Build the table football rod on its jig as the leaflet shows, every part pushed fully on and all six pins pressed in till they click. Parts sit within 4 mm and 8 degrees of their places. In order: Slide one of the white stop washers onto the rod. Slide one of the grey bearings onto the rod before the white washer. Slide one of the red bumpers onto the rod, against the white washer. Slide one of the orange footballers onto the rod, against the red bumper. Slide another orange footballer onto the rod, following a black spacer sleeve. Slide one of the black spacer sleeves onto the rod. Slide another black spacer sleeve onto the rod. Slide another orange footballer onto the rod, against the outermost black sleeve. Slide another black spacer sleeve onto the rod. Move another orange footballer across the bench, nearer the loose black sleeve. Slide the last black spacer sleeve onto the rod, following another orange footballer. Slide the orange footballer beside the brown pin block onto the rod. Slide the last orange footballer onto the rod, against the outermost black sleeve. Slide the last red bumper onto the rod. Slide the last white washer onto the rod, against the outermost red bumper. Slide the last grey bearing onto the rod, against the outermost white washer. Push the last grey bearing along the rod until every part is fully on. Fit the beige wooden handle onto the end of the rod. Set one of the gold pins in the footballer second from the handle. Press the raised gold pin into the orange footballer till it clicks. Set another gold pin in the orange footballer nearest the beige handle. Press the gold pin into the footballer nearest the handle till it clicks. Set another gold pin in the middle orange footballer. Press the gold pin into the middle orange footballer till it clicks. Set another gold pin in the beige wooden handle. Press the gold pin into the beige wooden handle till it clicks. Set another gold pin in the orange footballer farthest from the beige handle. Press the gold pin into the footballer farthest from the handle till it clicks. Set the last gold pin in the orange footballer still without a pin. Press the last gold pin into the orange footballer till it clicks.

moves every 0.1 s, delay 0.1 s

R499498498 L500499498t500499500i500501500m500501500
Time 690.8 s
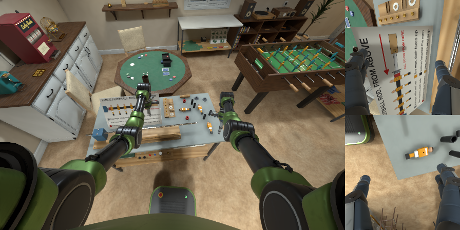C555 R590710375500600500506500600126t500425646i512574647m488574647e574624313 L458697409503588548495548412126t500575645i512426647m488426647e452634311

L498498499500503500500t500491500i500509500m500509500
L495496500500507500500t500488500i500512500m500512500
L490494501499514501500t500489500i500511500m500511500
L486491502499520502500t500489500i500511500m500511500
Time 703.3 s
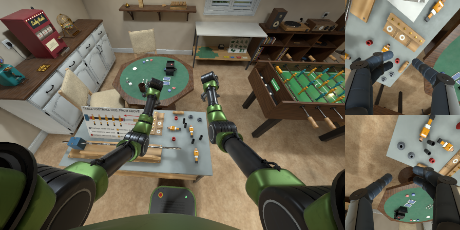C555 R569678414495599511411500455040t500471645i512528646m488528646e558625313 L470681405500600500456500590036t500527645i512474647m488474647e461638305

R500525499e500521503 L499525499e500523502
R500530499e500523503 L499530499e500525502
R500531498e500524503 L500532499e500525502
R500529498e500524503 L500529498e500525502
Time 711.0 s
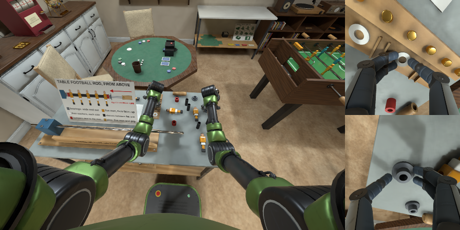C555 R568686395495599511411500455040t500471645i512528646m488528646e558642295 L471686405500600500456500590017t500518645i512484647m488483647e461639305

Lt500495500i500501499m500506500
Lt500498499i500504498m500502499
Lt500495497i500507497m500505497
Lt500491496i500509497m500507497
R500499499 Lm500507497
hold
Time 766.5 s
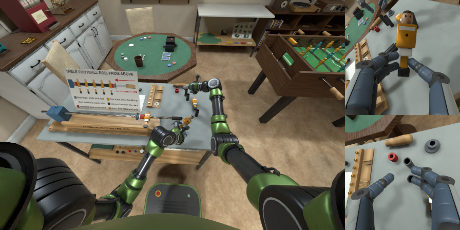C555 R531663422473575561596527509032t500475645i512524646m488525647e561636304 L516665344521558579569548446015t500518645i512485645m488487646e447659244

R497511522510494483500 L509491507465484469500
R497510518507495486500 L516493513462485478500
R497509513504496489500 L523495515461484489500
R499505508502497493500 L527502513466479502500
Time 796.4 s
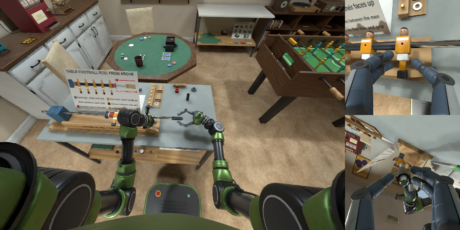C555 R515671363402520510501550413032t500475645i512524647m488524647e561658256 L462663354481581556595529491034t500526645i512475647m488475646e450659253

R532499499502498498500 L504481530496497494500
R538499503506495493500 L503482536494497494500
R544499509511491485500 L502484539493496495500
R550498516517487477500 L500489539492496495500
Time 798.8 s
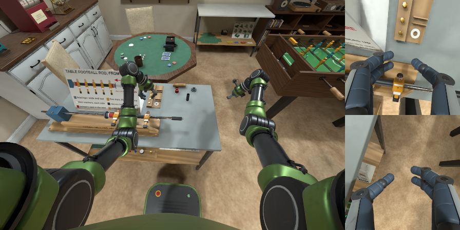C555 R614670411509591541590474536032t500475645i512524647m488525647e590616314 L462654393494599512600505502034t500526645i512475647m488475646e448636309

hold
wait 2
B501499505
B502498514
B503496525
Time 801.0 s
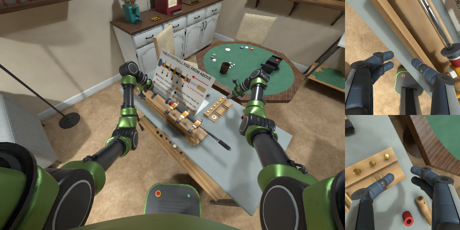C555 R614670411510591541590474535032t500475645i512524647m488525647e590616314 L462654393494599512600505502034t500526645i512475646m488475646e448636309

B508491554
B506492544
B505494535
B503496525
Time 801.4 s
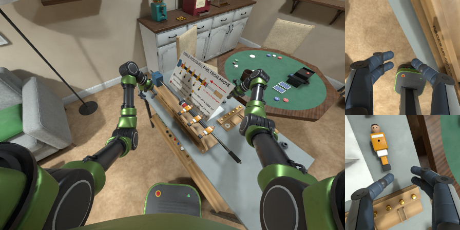C555 R614670411510591541590474535032t500475645i512524647m488525647e590616314 L462654393494599512600505502034t500526645i512475646m488475646e448636309

B502498514
hold
hold
hold
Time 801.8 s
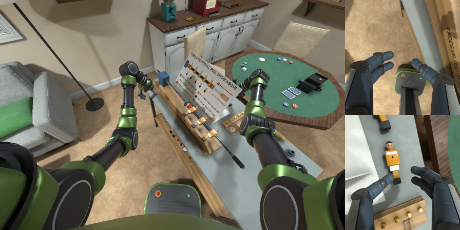C555 R614670411510590541590474535032t500475645i512524647m488525647e590616314 L462654393495599512600505502034t500526645i512475646m488475646e448636309

hold
hold
R498506497
R496514495
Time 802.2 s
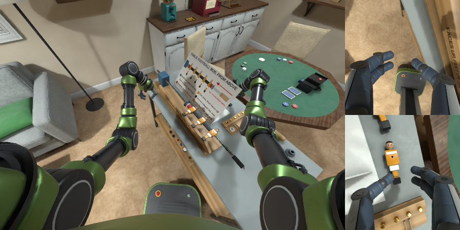C555 R614670411510590542590474535032t500475645i512524647m488525647e590616314 L462654394494599512600505502034t500526645i512475646m488475646e448636309

R496524495
R497529496
R499529498
R499526498
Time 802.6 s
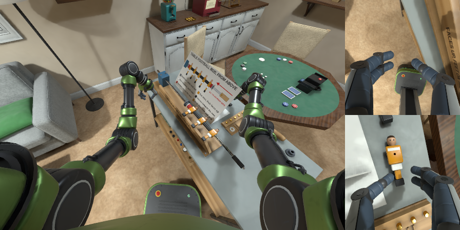C555 R613678410510591541590474536032t500475645i512524647m488525647e590617313 L462654394494599512600505502034t500526645i512475647m488475646e448636309

R500519498
R499514498
hold
R499503498
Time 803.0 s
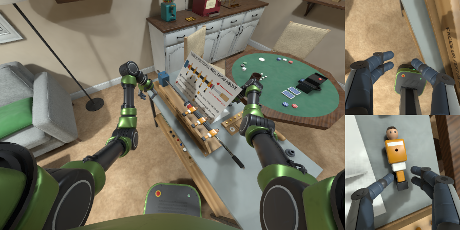C555 R613685410510591541590474535032t500475645i512524647m488525647e590616314 L462654394494599512600505502034t500526645i512475646m488475646e448636309

hold
hold
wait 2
R499498499
Rt500503501i500495500m500496500
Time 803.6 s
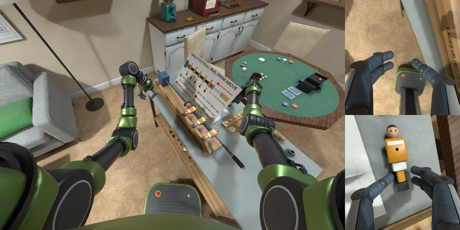C555 R613686410510590542590474535032t500475645i512524647m488525647e590616314 L462654394494599512600505502034t500526645i512475646m488475646e448636309

Rt500504501m500495500
Rt500504500i500494500m500495500
Rt500506500i500494500m500495500
Rt500506500i500494500m500495500
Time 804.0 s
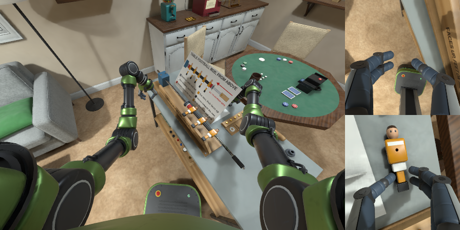C555 R613686410510590542590474535025t500478646i512519647m488520647e590615314 L462654394494599512600505502034t500526645i512475646m488475646e448636309

Rt500505500i500494500m500495500
Rt500501499i500498499m500499500
Rt500507497i500494497m500496498
Rt500513495i500490496m500491497
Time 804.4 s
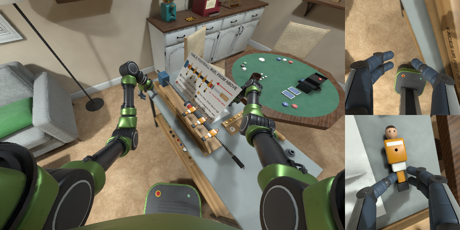C555 R613686410510590542590474535018t500481646i512516648m488517647e590616314 L462654394494599512600505502034t500526645i512475646m488475646e448636309

Rt500517493i500487495m500488495
R499497498
R499493498i500487495 L499499497501500500500
R500488497501501500500 L499498495502500500500
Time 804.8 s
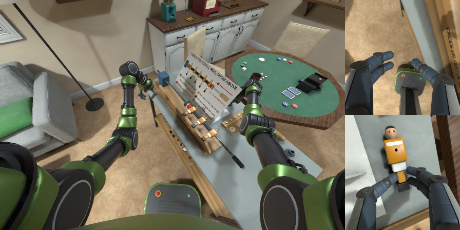C555 R613686410510590542590474535016t500483645i512516647m488517646e590616314 L462654394494599512600505502034t500526645i512475646m488475646e448636309

R505479496502503499500 L499498491504499499500
R512472492504506498500 L499497488506499499500
R522467481506511496500i500492497m500486495 L499497486507498499500
R529466468508515495500 L498496486508498499500
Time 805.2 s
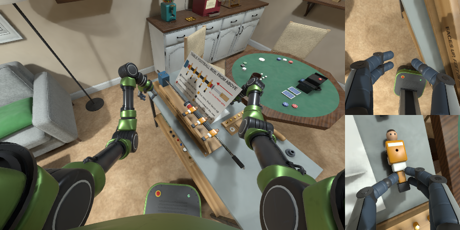C555 R615680409512590543591473532013t500484644i512512645m488517646e590620311 L462654391495599515600505503034t500526645i512475647m488475646e448639306

R530466453509519496500 L498496487507498499500
R526466442509522497500 L499497488506499500500
R516465434508523499500 L499498492504499500500
R504464430507522501500
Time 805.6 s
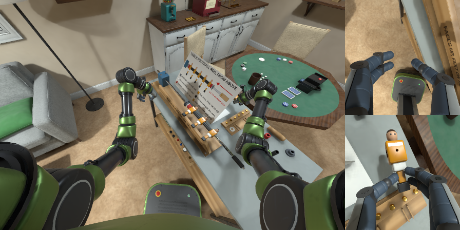C555 R624669397525584548594466511013t500484644i512512645m488517646e588635297 L461653388495597523600504505034t500526645i512475646m488475646e448643300

R490464431506519504500 L499499498
R476464434506517506500
R464465439506515508500
R455466442506513510500
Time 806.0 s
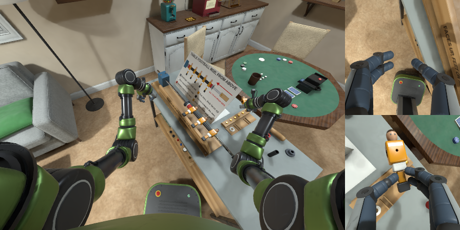C555 R624657374533581548594470486013t500484644i512512645m488517646e583647280 L461653387495597525600504506034t500526645i512475646m488475646e448644299

R450470447505511512500
R446473451505509513500
R444479459503507513500
R443484467502504512500
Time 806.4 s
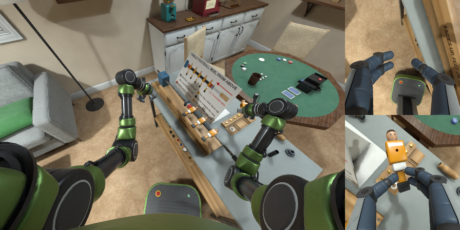C555 R608646356530582549594483471013t500484644i512512645m488517646e575654268 L461653387495597525600504506034t500526645i512475646m488475646e448644299

R443492482500500507500i500493498m500485494
R443501497498496500500
R446509511498492493500
R451515520498490488500
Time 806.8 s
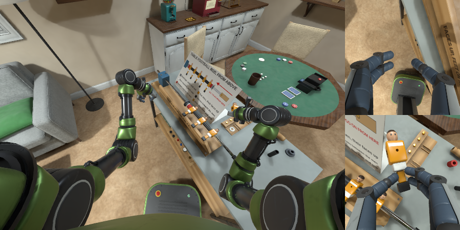C555 R589643348524584549595491469013t500484644i512513646m488517646e568657261 L461653387495597525600504506034t500526645i512475646m488475646e448644299

R459517522499490486500
R468516521500490485500
R478512515500493489500
hold
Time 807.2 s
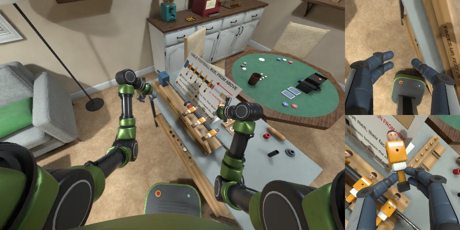C555 R575648355531581550595476480013t500484644i512513646m488517646e563657261 L461653387495597525600504506034t500526645i512475646m488475646e448644299

R496502502501498498500
R499499500
hold
hold
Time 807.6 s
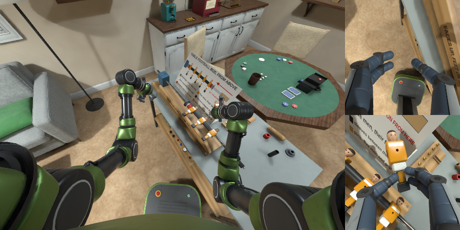C555 R572650357534579552594471483013t500484644i512513646m488517646e562657261 L461653387495597525600504506034t500526645i512475647m488475646e448644299

hold
hold
hold
L501500499
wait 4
Rt500513495m500484493 B500502494
B500506485
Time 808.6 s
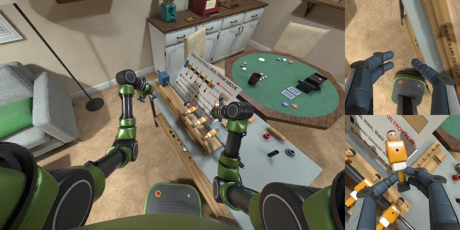C555 R572650357533579552594471484013t500484644i512513646m488517646e562657261 L462653387495597525600504506034t500526645i512475646m488475646e448644299

B499510474
B499514464
B499517454
L499499499 B499520445
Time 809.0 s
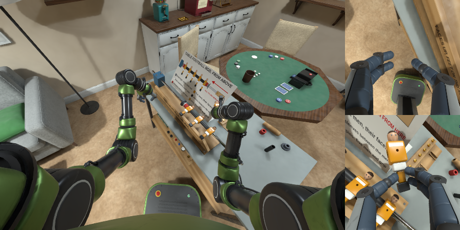C555 R571650357533579552594471484013t500484645i512513646m488517646e561657260 L461653387495597525600504506034t500526645i512475646m488475646e448644299

B499523437
B499526430
B500528424
B500530420
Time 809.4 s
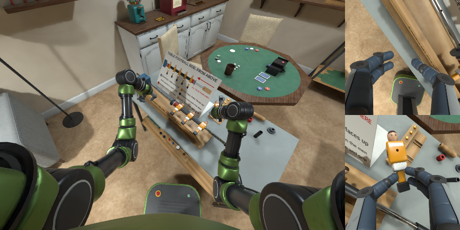C555 R571650357533579552594471484013t500484645i512513646m488517646e561657261 L461653387495597525600504506034t500526645i512475646m488475646e448644299

B500531416
B499532415
B499532414
B499531415
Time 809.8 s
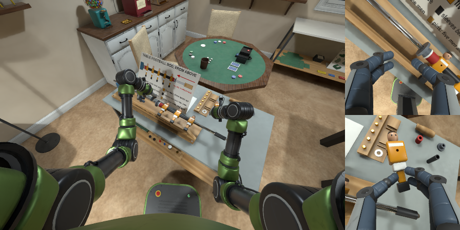C555 R572650357533579552594471484013t500484645i512513646m488517646e562657261 L462653387495597525600504506034t500526645i512475646m488475646e448644299

B500530417
B500529422
B500527427
B499525433
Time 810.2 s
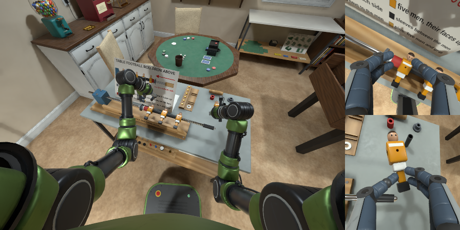C555 R572650358533579552594471484013t500484645i512513646m488517646e562657261 L462653387495597525600504506034t500526645i512475647m488475646e448644299

B499522440
B499519448
B499515458
B499512468
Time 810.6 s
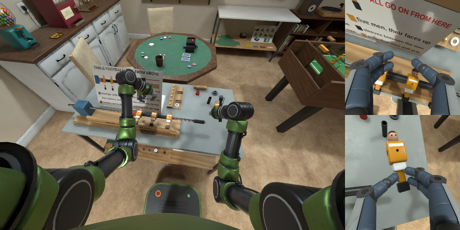C555 R572650357533579552594471484013t500484645i512513646m488517646e562657261 L462653387495597525600504506034t500526645i512475646m488475646e448644299

B499508479
B500504489
hold
hold
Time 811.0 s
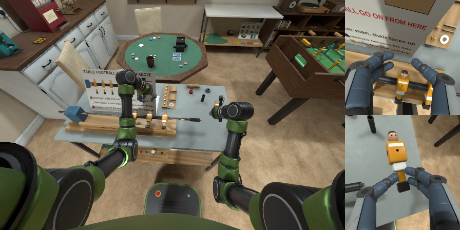C555 R572650357533579552594471484013t500484645i512513646m488517646e562657261 L462653387495597525600504506034t500526645i512475647m488475646e448644299

hold
hold
hold
R496504496498500500500
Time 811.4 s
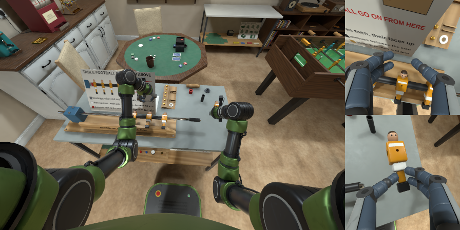C555 R572650357533579552594471484013t500484645i512513646m488517646e562657261 L461653387495597525600504506034t500526645i512475646m488475646e448644299

R492509493496501501500
R485518487492502502500
R479525483489502503500
R474532478486503504500
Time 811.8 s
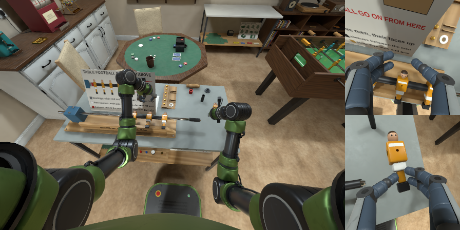C555 R569653356533581549594471484013t500484645i512513646m488517646e561657260 L462653387495597525600504506034t500526645i512475646m488475646e448644299

R471534477484503505500
R474531478486503504500
R480524483489502503500i500494498m500483492
R488515489493501502500
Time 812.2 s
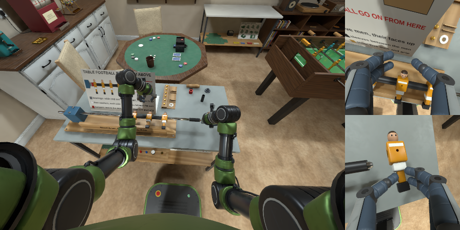C555 R560664348531589533595473485013t500484645i512513646m488517646e559658256 L462653387495597525600504506034t500526645i512475646m488475646e448644299

hold
hold
hold
hold
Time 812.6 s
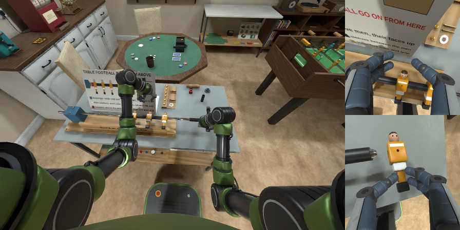C555 R557668345529592527595473486013t500484645i512513646m488516645e559658255 L462653387495597525600504506034t500526645i512475646m488475646e448644299

hold
hold
R501499499
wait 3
R498500499506499498500
R496500499511498495500
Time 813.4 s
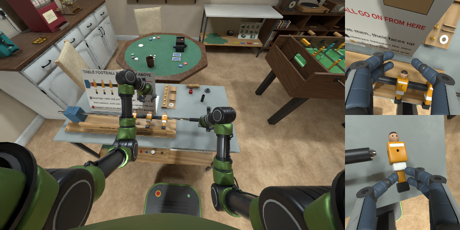C555 R558668345529592527595474486013t500484645i512513646m488516645e559658255 L462653387495597525600504506034t500526645i512475646m488475646e448644299

R494500498515496493500
R494499498515496493500
R493499498511497495500
R491499499
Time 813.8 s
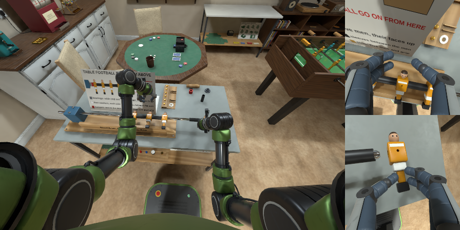C555 R556668346534585540594470485013t500484645i512513646m488516645e559659247 L462653387495597525600504506034t500526645i512475646m488475646e448644299

R489500500
R487500501
R486500500
R484499500
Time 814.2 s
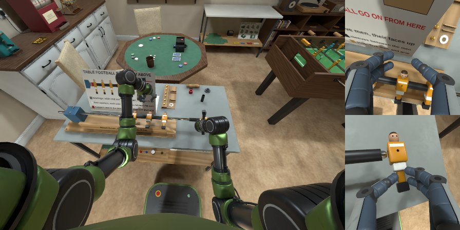C555 R553668346535582545594468485013t500484645i512513646m488516645e559659244 L462653387495597525600504506034t500526645i512475646m488475646e448644299

R480499500
R473500501i500491497m500486494
R461500502i500487496m500490496
R450500503t500509497m500492497
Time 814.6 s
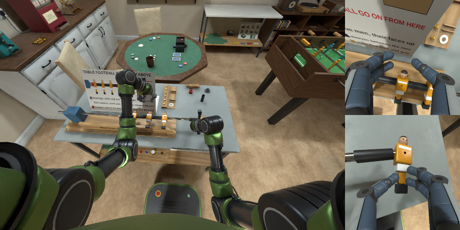C555 R546668346535582545594468485012t500486644i512518648m488512644e559659245 L462653387495597525600504506034t500526645i512475647m488475646e448644299

R436500504t500507497i500480493m500489497
R428501505t500504498i500475491m500484495
R430500504t500505498i500491496m500493499
R434499503t500493505i500503503m500505504
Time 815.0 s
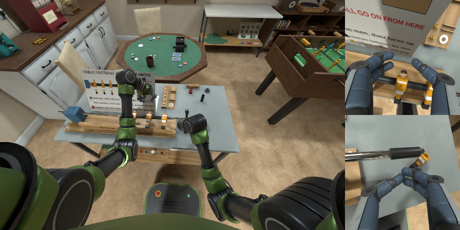C555 R528668348536582545593468485000t500496640i512505643m488507643e555659251 L461653387495597525600504506034t500526645i512475646m488475646e448644299

R454499501t500494506i500502504m500503504
R476499500t500496504i500501503m500501503
Rt500502502i500497501m500497501
Rt500504500m500495500
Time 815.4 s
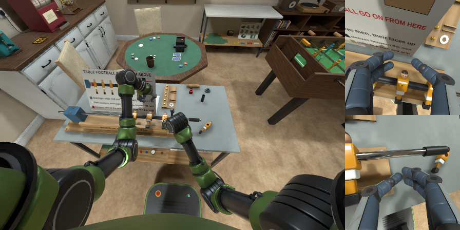C555 R511668348536582545593468485000t500491645i512507647m488509646e549657257 L462653387495597525600504506034t500526645i512475646m488475646e448644299

R501499499500500500500t500503499i500497499m500497499
Rt500507496i500493497m500494497
R500499499t500503497i500497498m500498498
Rt500491500i500509500m500509500
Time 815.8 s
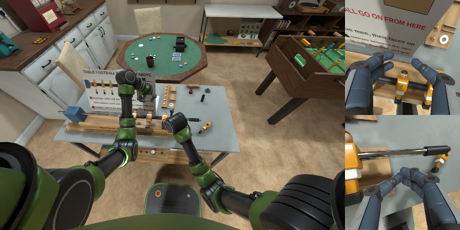C555 R511668348535582545593468485000t500495644i512504646m488505645e549657257 L462653387495597525600504506034t500526645i512475646m488475646e448644299

Rt500481502i500519501m500518502
Rt500480502i500520501m500519502
Rt500487501m500513501
hold
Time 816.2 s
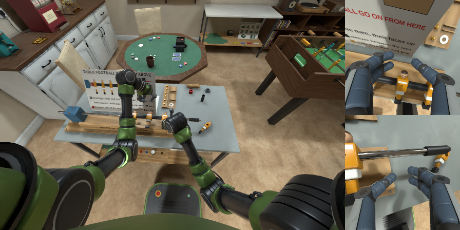C555 R510668348535582545593468485027t500477646i512521647m488521647e549657257 L462653387495597525600504506034t500526645i512475646m488475646e448644299

hold
hold
R504500499499501502500 L500498497501500500500
R510501499498503504500 L500496494502500500500
R519502499496507509500 L499494488503500500500
